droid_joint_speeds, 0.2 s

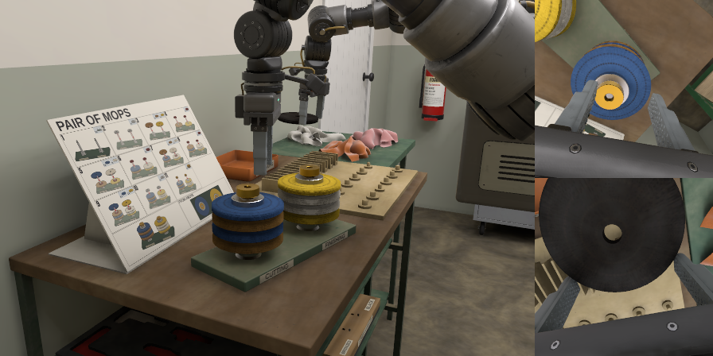R joints 119 41 -132 70 -73 24 -59, 608 -481 165, 8 -3 -100, -9 -100 3, 106. L joints 133 26 -124 124 -58 25 -159, 441 200 200, 0 0 -100, -31 95 0, 58. Torso joints 714. Camera 93 913 405, 41 -87 -28, -90 -43 0

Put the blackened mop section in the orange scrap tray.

[-0.01, -0.02, 0.00, -0.03, 0.00, 0.01, -0.01, 0.12, 0.20, 0.11, 0.12, 0.24, -0.05, 0.15, 0.17, 0.47, -0.001]
